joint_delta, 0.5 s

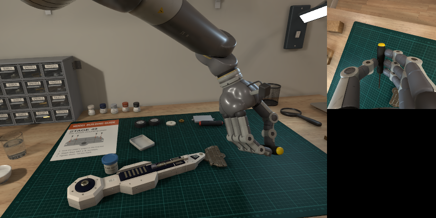R joints 1 75 -8 42 -47 73 -161, 822 -192 101, 4 -51 -86, -86 42 -29, 14, tips 0 -21 176, 30 16 178, 0 16 178, -30 16 178. Torso joints 768. Camera 301 -308 396, 70 61 -37, 64 -77 -4

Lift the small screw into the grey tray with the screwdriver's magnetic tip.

R432485455557446516517487t500515494i500491497m500493497r500491497
